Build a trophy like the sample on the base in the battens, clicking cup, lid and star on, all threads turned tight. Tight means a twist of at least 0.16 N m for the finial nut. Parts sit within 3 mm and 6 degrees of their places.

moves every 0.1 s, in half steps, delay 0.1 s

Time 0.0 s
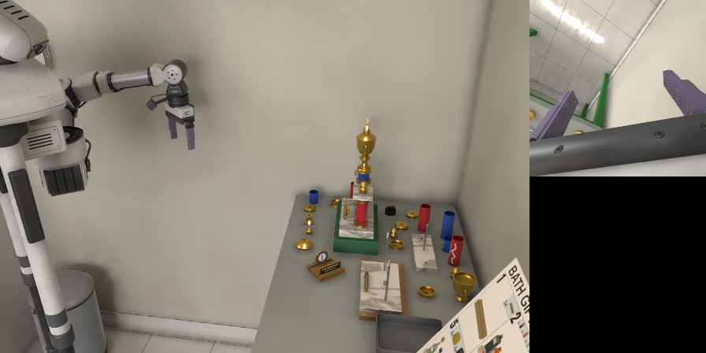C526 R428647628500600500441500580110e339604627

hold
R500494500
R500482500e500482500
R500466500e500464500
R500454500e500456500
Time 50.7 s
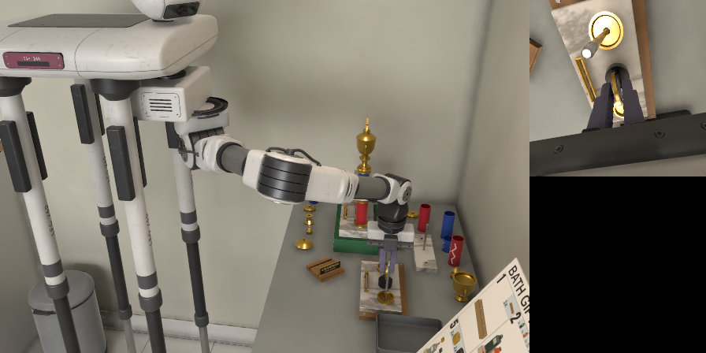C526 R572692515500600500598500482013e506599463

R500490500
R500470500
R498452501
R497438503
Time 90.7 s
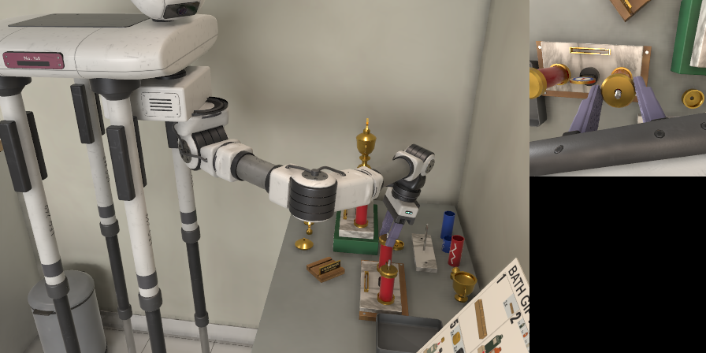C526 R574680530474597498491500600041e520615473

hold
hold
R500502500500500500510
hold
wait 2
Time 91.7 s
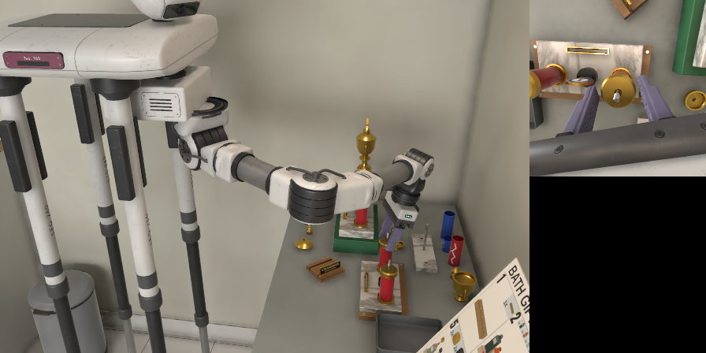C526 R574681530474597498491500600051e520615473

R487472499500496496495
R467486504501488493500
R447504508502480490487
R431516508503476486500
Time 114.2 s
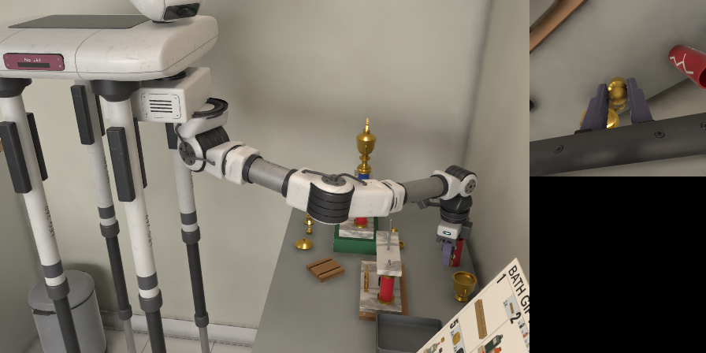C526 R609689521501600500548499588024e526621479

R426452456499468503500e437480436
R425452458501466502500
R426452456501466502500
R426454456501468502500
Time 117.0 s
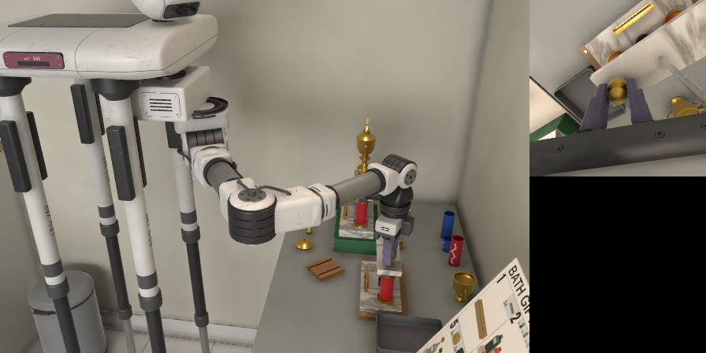C526 R569673500500600500568500573024e491614454

R499502498500608500500e497508499
R499502498500608500500
R499502498500608500500
R499502498500608500500
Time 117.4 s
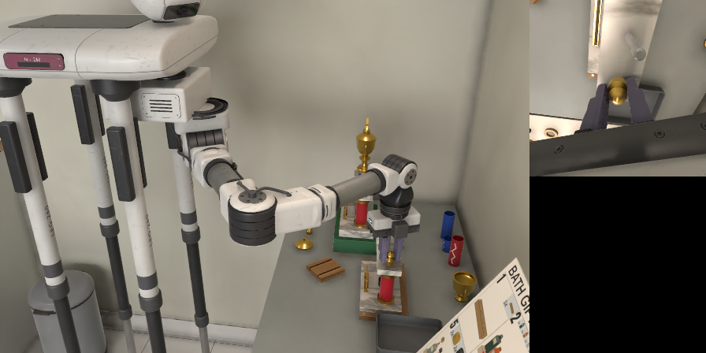C526 R569673500500600500600500501024e491615454

R498502496500608500500e501510502
R498502496498608501500
R497502497498608501500
R497502497500608500500
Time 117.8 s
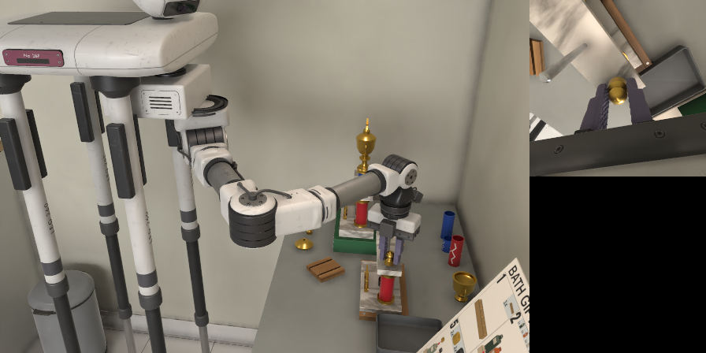C526 R570673500500600500569500428024e491616454

R497502497500608500500
R497502499498606501500
R497502499498606501500
R497502499500608500500
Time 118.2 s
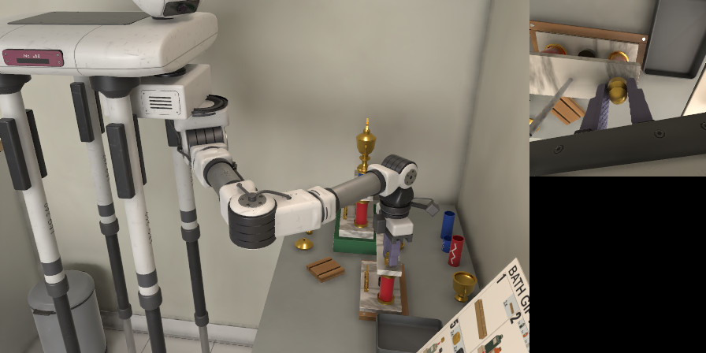C526 R570673499500600500496500400024e491616454

R497502499500608500500e497510499
R497502499500608500500
R497502499501608502500
R498502501501608502500
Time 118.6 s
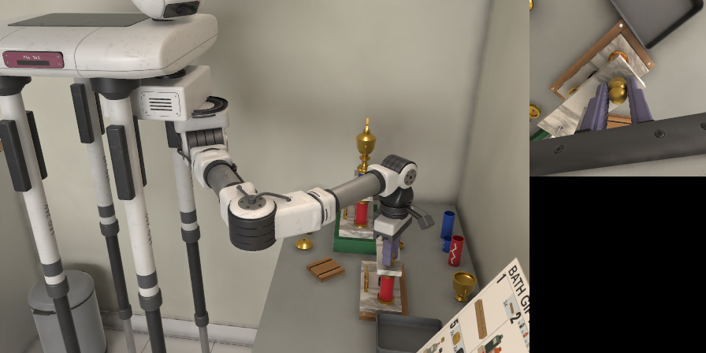C526 R570673499500600500425500434024e491618454

R498502501500608500500
R498502501500606500500e501514502
R498502501500606500500
R498502501500600500510
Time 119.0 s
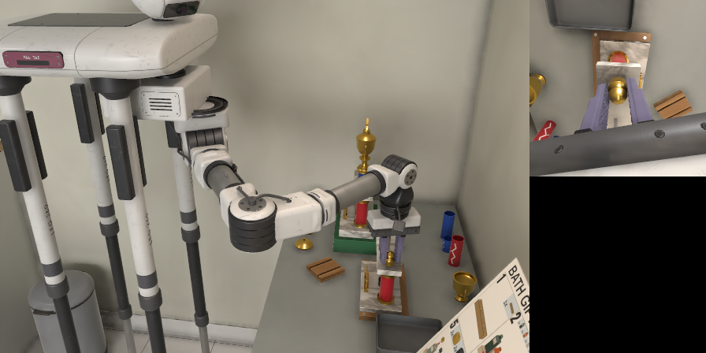C526 R569673499500600500400500509024e491620454

R498502501500562500500
R500502500500522500500
hold
hold
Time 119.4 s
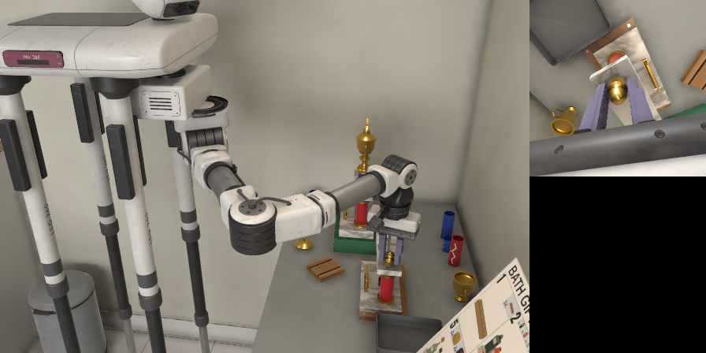C526 R569674499500600500411500546034e491620454

hold
hold
hold
R500500500500454500500
R500500500500408500500
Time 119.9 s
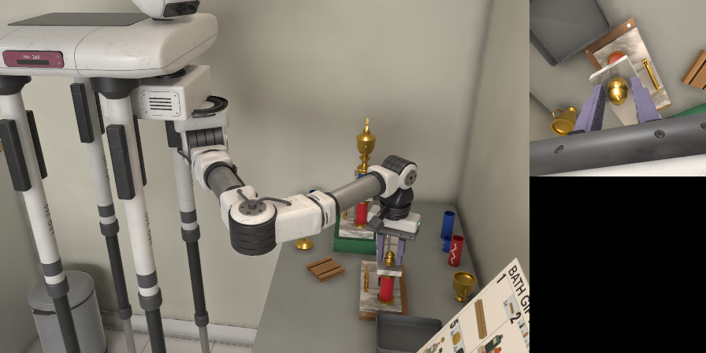C526 R569674499500600500406500533034e491620454

R500500500500394500500
R500500500500394500500e503496501
R500500500500392500500
R500500500500392500500
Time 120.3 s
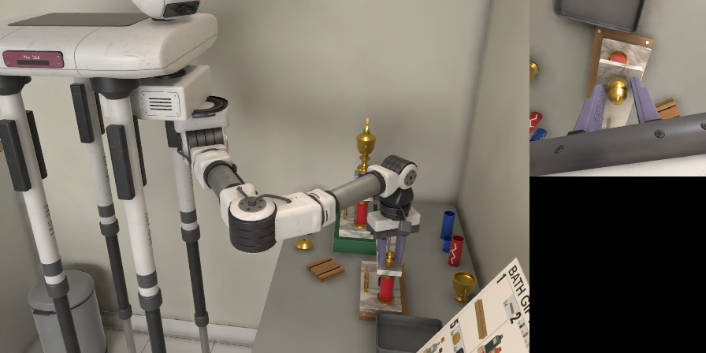C526 R569674499500600500411500455034e491618454

R498498501500392500500
R498500501501392502500e503498501
R500500500500392500500
R502500499500392500500
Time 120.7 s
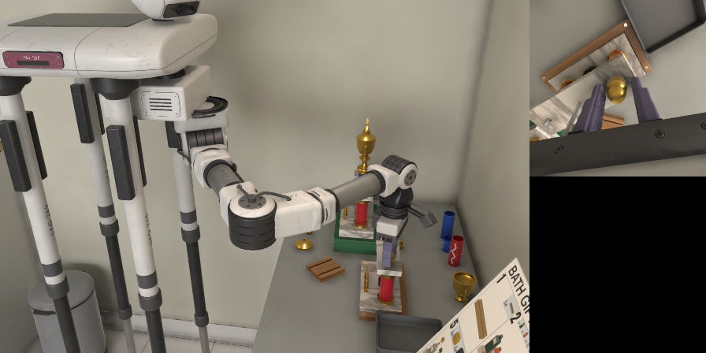C526 R569674499500600500472500404034e491617454

R500500500500394500500
R500500500500394500500
R500500500500392500500e500500500
R500500500500392500500
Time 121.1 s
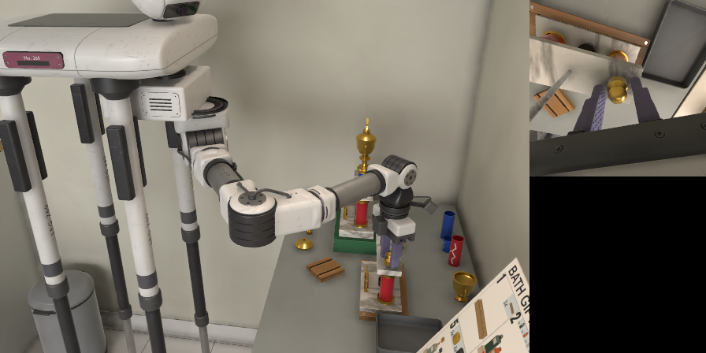C526 R569673499500600500551500414034e491616454

R500500500500392500500
R500500500500392500500
R500500500500392500500
R500500500501392502500e500504500
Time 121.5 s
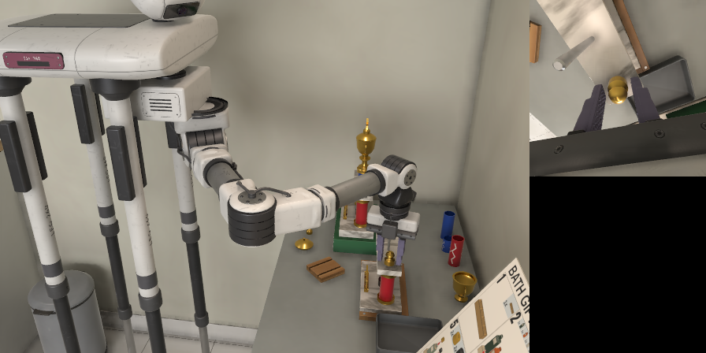C526 R569674499500600500595500468034e491615454

R500500500499392503500
R500500500500394500500
R500500500500394500500
R500500500500392500500
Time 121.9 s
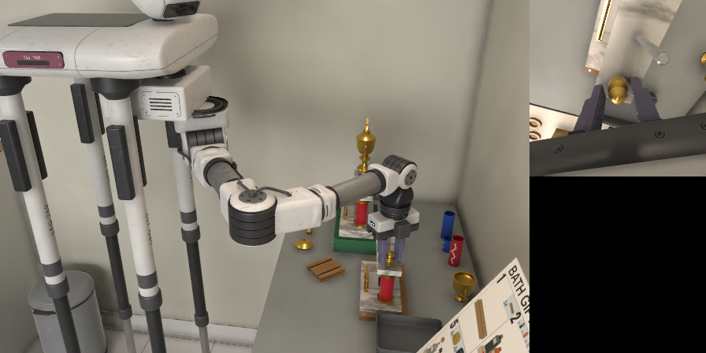C526 R569673499500600500588500547034e491615454

R500500500500392500500
R500500500500392500500e500500500
R500500500500392500500
R500500500500400500500
